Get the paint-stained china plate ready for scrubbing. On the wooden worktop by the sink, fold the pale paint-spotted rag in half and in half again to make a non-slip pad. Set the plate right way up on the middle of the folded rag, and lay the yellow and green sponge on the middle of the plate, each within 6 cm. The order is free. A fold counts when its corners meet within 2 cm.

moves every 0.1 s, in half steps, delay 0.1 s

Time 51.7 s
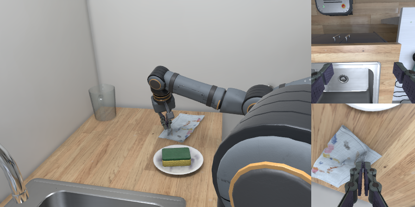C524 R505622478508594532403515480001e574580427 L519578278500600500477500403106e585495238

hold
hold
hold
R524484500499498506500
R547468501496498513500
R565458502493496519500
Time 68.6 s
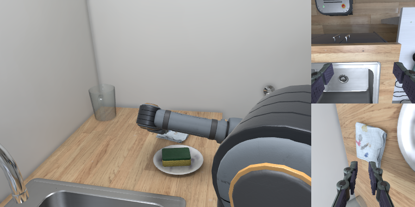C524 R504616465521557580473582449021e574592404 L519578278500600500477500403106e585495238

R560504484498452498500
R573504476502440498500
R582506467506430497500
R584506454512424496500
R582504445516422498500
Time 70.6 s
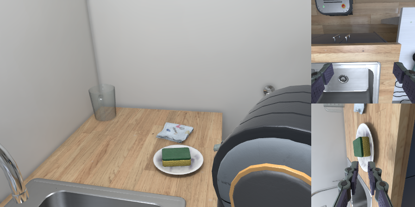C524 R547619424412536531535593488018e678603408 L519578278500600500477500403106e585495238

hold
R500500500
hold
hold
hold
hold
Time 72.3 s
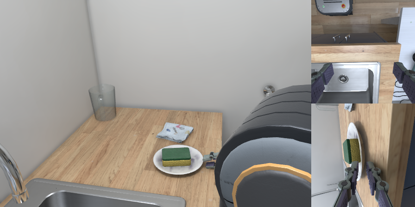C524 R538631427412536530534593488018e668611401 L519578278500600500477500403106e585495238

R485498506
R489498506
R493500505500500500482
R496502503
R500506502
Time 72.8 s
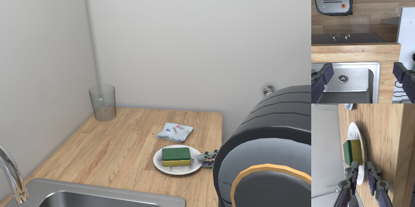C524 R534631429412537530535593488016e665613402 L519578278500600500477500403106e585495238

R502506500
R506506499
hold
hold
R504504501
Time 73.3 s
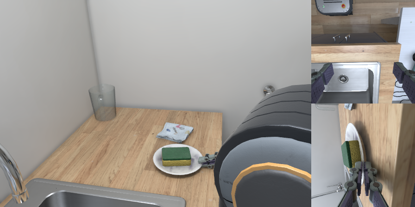C524 R534632429412536531534593488003e665613401 L519578278500600500477500403106e585495238

hold
hold
R504492501
R503480504
R503464506
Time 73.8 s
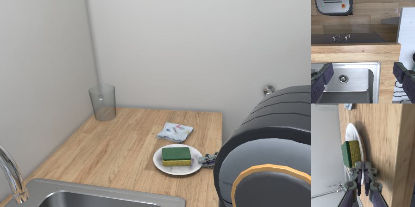C524 R535631429412537530535593488003e665612402 L519578278500600500477500403106e585495238

R500452512
R500452524500502502500
R501458542500506502500
R498470565500512502500
R497482583500516502500
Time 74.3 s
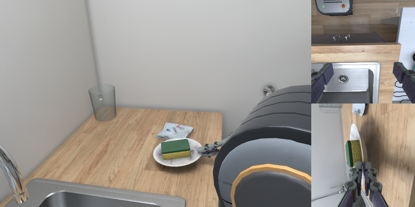C524 R534623433413538531536593487003e665609416 L519578278500600500477500403106e585495238

R495490598502518502500
R496494602503518504500
R496494604503520504500
R498498602500520502500
R498498593500518502500
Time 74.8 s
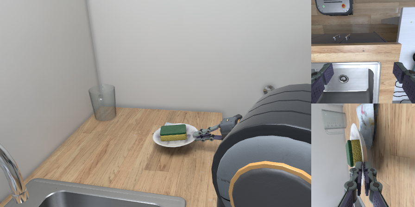C524 R533621454417537542533593483003e660595443 L519577278500600500477500403106e585495238

R499498583502514502500
R499498561502510502500
R502498538
R502496516
R503496506
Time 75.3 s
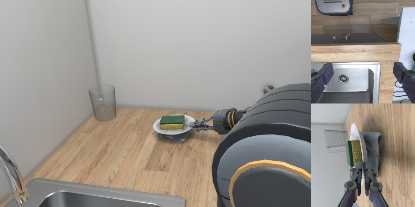C524 R532621472422537551531593480003e656585453 L519577279500600500477500403106e585495238

hold
hold
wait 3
R503496495
hold
hold
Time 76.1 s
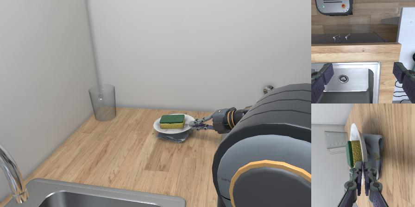C524 R532621472422537551531593480003e656585453 L519577278500600500477500403106e585495238

hold
R502506500
R502516500
R504526499
R504528497500502502500
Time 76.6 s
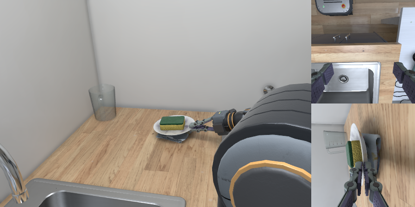C524 R532624472422537551531593480003e656589449 L519577278500600500477500403106e585495238

R504526497
R504522497
R504518497
R504514497
R504510499
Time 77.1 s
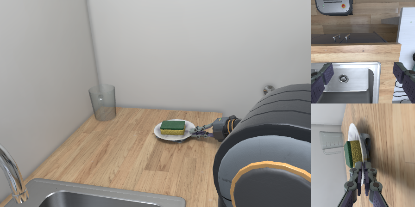C524 R532629471422536551530593480003e657596443 L519577278500600500477500403106e585495238

R504506499500500498510
R504502499500500498507
R502496500500500498512
R500492502
R500492502
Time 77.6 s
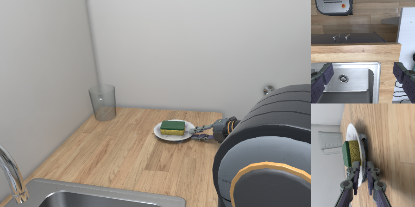C524 R532630472422537551531593480015e657597443 L519578278500600500477500403106e585495238

hold
hold
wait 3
R509498495
R519498489
R526498484
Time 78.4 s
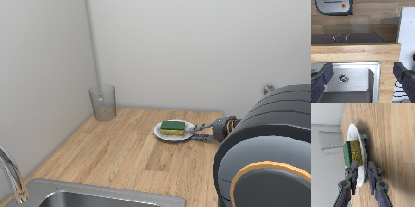C524 R533630471423537551531593480018e658595444 L519578278500600500477500403106e585495238

R529496481
R533492481
R535486478500500500524
R535478478
R531472481
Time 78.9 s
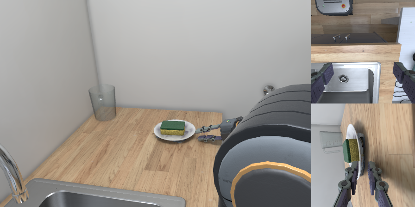C524 R540628467423537551531593480019e662585450 L519578278500600500477500403106e585495238

R524472486
R517478489
R509486495
hold
hold
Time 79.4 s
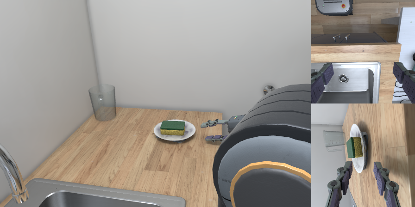C524 R544624464422537551531593480042e657569460 L519578278500600500477500403106e585495238

hold
hold
hold
R509474478500510500540
R516450459500522500540
R520434446500528502540
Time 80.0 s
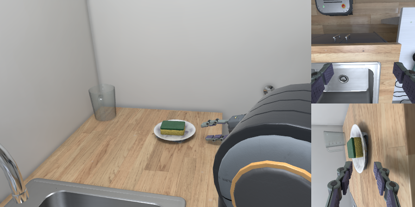C524 R544621462424537554530593479046e660576456 L519577279500600500477500403106e585495238

R520436448500528502540
R514452461500520500540
R509474478500510500529
hold
hold
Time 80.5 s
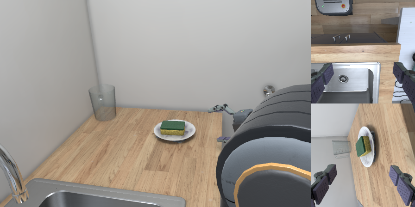C524 R547611453434537565527593474106e664601433 L519578278500600500477500403106e585495238

R503500504
hold
hold
hold
hold
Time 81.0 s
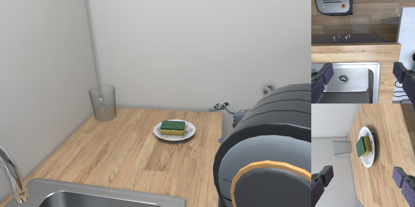C524 R547611453434537565526593474106e664601433 L519577278500600500477500403106e585495238

hold
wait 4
R502500502
hold
hold
R502498500
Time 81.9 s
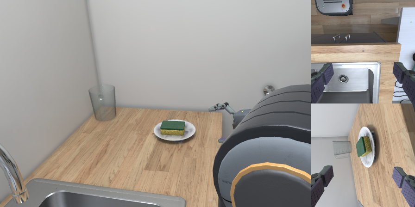C524 R547611454434537565526593474106e664600434 L519578278500600500477500403106e585495238

hold
hold
hold
hold
hold
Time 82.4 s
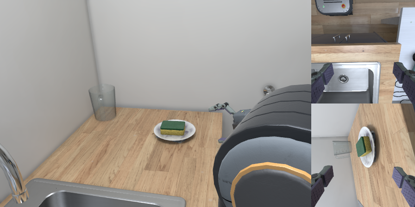C524 R547611453434537565526593474106e664601434 L519578278500600500477500403106e585495238

hold
hold
hold
hold
hold
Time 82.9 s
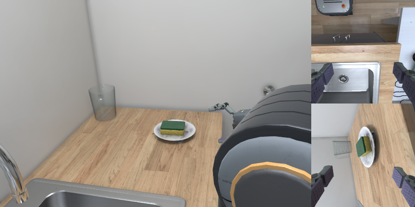C524 R547611453434537565526593474106e664601434 L519578278500600500477500403106e585495238

done
